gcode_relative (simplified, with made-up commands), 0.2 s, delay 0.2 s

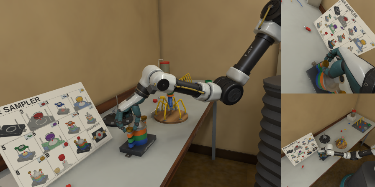R 576 -345 111, 1 0 -100, 95 -31 0, 26, tips 20 29 124, 27 68 125, 7 72 126, -10 42 57, -22 41 52. Base. Camera 795 372 461, -34 -90 -28, -92 38 -7

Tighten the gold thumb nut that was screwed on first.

G91 G1 X1.6 Y4.5 Z0.2 A0.1 B-0.1 C12.2 S31.8
M100 (thumb) 0.7 1.1 0.6
M100 (ring) -0.4 0.8 1.1
M100 (little) 0.3 -1.7 1.8
